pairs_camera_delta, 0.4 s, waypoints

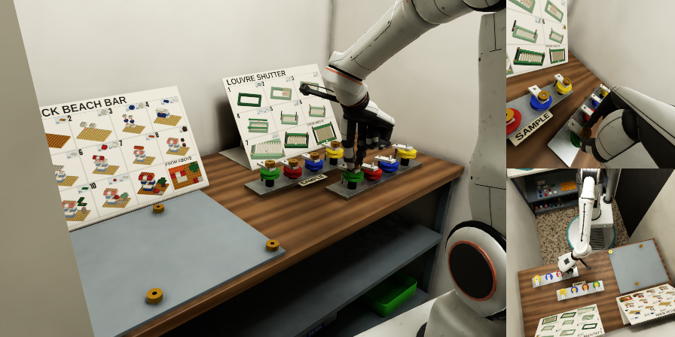R 275 -20 1048, 2 91 42, 66 -33 67, 12, tips 21 42 177, 22 87 179, 10 63 99, -14 59 88, -31 58 80. Base. Camera 1330, -1 -91 -41

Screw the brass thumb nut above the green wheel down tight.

position x=-1 y=-1 z=+0 rotation rx=+0.0 ry=+0.0 rz=+0.1 grip=+1 thumb thumb_x=-14 thumb_y=+1 thumb_z=-1 index index_x=+14 index_y=-1 index_z=-1 middle middle_x=+0 middle_y=+0 middle_z=-1 ring ring_x=+0 ring_y=+0 ring_z=-1 little little_x=+0 little_y=+0 little_z=+0 | base forward=+0 left=+0 turn_left=+0.0
